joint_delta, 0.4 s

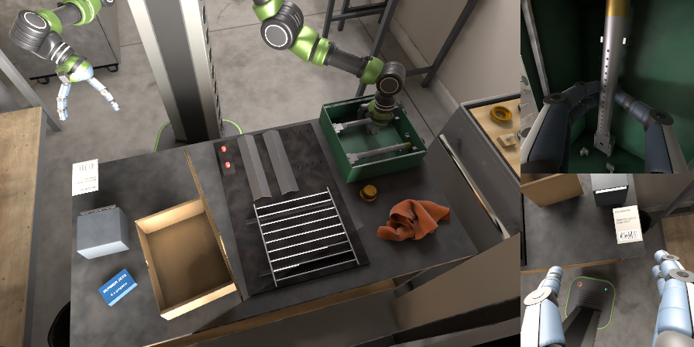R joints 5 -26 137 48 -97 71, 373 -142 219, 48 13 -87, 26 -97 0, 126, tips 0 -75 146, 12 74 147, -12 74 147. L joints 70 26 58 11 -75 126, 235 714 50, -42 -13 -90, 86 27 -44, 16, tips 0 17 144, 12 -16 146, -12 -16 146. Torso joints 734. Base. Camera 1009 386 982, -50 -2 -86, -5 100 0

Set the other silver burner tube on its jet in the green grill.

L500501496500503499505t500502500i500497500m500497500 B500500500
